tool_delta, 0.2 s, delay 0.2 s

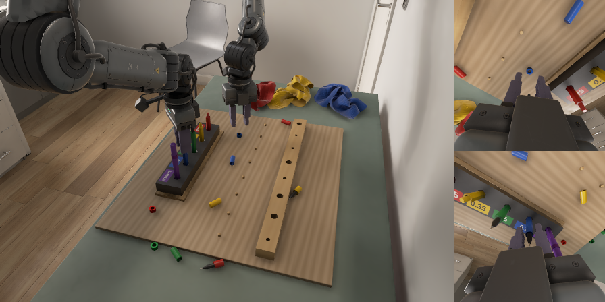R -120 519 745, 1 100 0, 40 0 -92, 24. L 31 558 927, 1 100 0, -98 0 -22, 31. Base. Camera 1426, -1 59 81, 100 1 0

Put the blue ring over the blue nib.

R501500500501500401500 L500500500
